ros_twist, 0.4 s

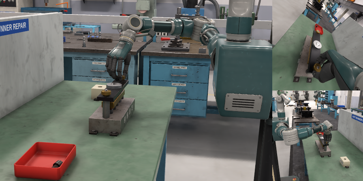R 458 -241 140, 0 1 -100, 33 94 0, 22, tips 15 29 124, 21 65 125, 4 66 126, -12 60 122, -28 62 110. Base. Camera 173 1201 450, 15 -96 -24, -99 -16 2

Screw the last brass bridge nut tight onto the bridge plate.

twist: {linear: {x: 0.001, y: 0.003, z: 0.000}, angular: {x: 0.01, y: 0.03, z: -1.70}}
gripper: {position: 0.007}
thumb: {thumb_x: 0.000, thumb_y: 0.017, thumb_z: -0.007}
index: {index_x: 0.000, index_y: -0.007, index_z: -0.002}
middle: {middle_x: 0.000, middle_y: -0.003, middle_z: -0.002}
ring: {ring_x: 0.000, ring_y: 0.000, ring_z: 0.000}
little: {little_x: 0.000, little_y: 0.000, little_z: 0.000}
cmd_vel: {linear: {x: 0.000, y: 0.000}, angular: {z: 0.002}}
